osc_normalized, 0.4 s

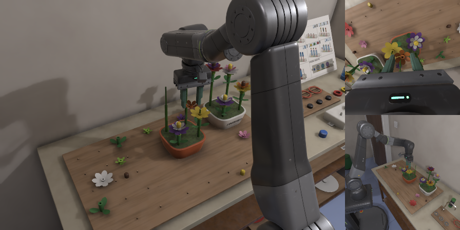R 580 88 234, 0 0 -100, -14 99 0, 42. Base. Camera -200 301 794, 78 -15 -60, -19 -98 0

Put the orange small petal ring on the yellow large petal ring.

[0.015, -0.199, -0.001, 0.003, 0.001, 0.008, 0.27, 0.000, 0.000, 0.000]
